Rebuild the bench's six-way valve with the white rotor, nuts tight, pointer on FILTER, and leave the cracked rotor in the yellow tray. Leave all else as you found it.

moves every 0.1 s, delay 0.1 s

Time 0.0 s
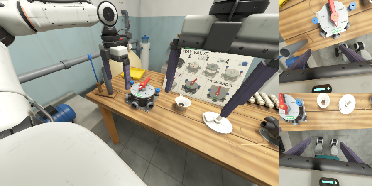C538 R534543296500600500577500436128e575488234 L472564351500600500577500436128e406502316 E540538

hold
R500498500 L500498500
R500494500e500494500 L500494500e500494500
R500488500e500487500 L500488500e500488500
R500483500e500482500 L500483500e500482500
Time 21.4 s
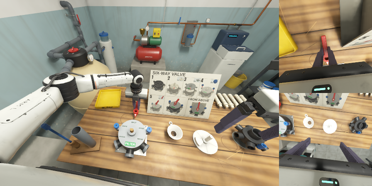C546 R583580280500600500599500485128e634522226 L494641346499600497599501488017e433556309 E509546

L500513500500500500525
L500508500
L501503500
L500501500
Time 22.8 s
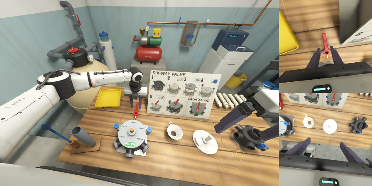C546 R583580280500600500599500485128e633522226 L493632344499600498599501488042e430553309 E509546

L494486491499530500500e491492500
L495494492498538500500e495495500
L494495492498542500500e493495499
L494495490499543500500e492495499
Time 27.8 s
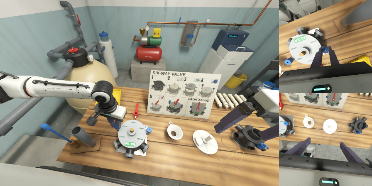C546 R583580280500600500599500485128e634522226 L468624306500600500400500509026e394544297 E509546

L500500500500446500500
L500500500500445500500
L500500500500445500500
L500500500500446500500e499502499
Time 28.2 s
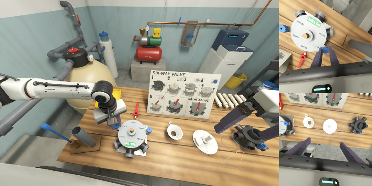C546 R583580280500600500599500485128e634522226 L468624306500600499419500441026e394546297 E509546

L500500500500446501500
L500500500500446501500
L500500500500446501500
L500500500500446501500
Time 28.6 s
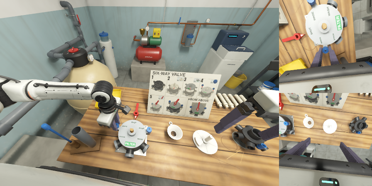C546 R583580280500600500599500485128e634522226 L468624306500600500497500400026e394549296 E509546

L500500500500446500500e500504499
L500500500500446500500
L500500500500446501500
L500500500500445501500
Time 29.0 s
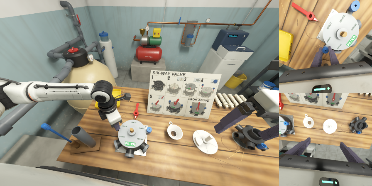C546 R583580280500600500599500485128e634522226 L468624306500600500571500429026e393551295 E509546

L500500500500445501500e501503500
L500500500500446501500
L500500499500446501500
L500500499500446501500
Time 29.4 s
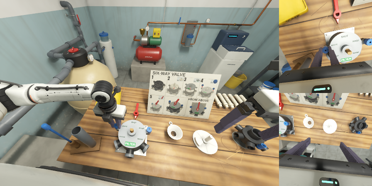C546 R583580280500600500599500485128e634522226 L468624306500600500600500504026e393553295 E509546

L500500499500446501500
L500500500500446501500e502504500
L500500500500446501500
L500500500500450501511
